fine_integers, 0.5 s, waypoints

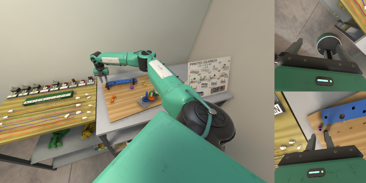R 759 -312 88, -1 1 -100, -57 -82 0, 30. L 534 300 267, 0 0 -100, 0 -100 0, 110. Base. Head -46 44. Camera 113 -58 578, 50 -52 -70, -72 -70 0
75926,-31209,8845,-29935,9390,123,2953,53404,29994,26685,31413,1,-42,11000,0,0,0,-7973,7672

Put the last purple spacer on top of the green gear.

76043,-31279,3354,-29767,9917,130,2953,53415,29995,26668,31416,1,-32,11000,0,0,-4,-7967,7671
